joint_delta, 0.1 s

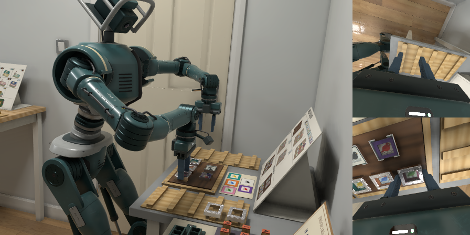R joints 66 31 -85 113 -112 91 -98, 366 -77 835, 0 0 -100, 0 -100 0, 56. L joints 86 73 -95 125 -96 84 -37, 358 296 906, 0 1 -100, 100 1 0, 43. Torso joints 380. Base. Camera 648 -1158 1282, -28 93 -22, 95 30 6

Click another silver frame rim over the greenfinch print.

R498501499500498496498491 B500500500
